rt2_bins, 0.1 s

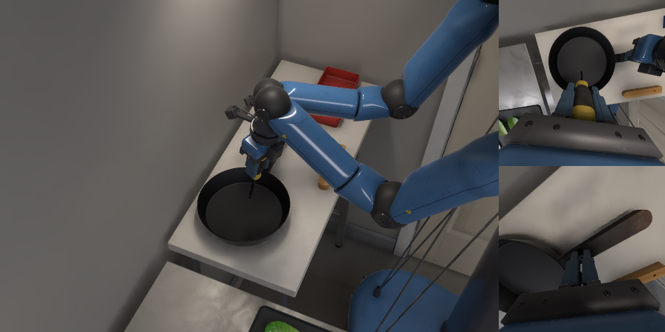R 540 -169 66, 0 0 -100, -61 -79 0, 9. L 548 9 222, 16 -7 -99, -60 -80 -3, 30. Camera 429 885 1279, 10 -64 -77, -99 -13 -2

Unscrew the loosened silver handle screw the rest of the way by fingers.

0 128 128 128 126 128 168 192 128 128 128 128 128 128 201
